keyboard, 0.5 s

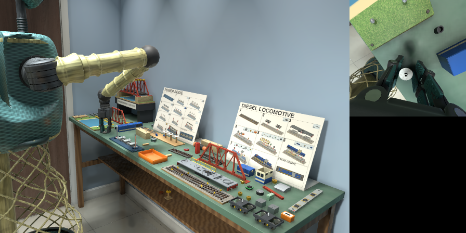R -439 508 1770, 0 100 0, 99 0 -12, 32. Base. Camera 529, 1 22 97, 100 -3 0

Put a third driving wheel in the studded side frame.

> r98 x8
